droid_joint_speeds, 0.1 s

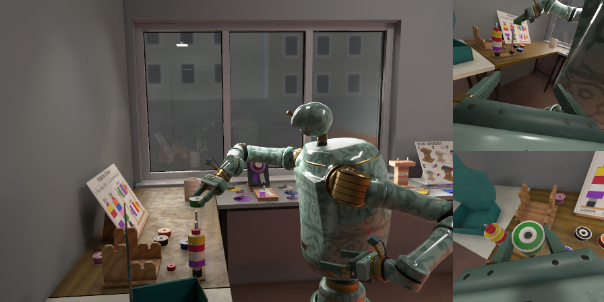R joints 104 39 -93 122 60 -68 -93, 561 -46 1045, 72 42 -55, 51 -86 1, 58. L joints -66 5 51 137 164 -93 103, 149 285 943, 63 -77 -15, -78 -63 -4, 110. Torso joints 274. Base. Camera 543 1239 1419, -8 -99 -14, -100 8 -2

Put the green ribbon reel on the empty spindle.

[-0.06, -0.33, -0.01, -0.22, -0.07, -0.09, 0.13, 0.50, 0.00, 0.00, 0.00, 0.00, 0.00, 0.01, 0.00, 0.00, -0.001, 0.000, 0.000, 0.00]
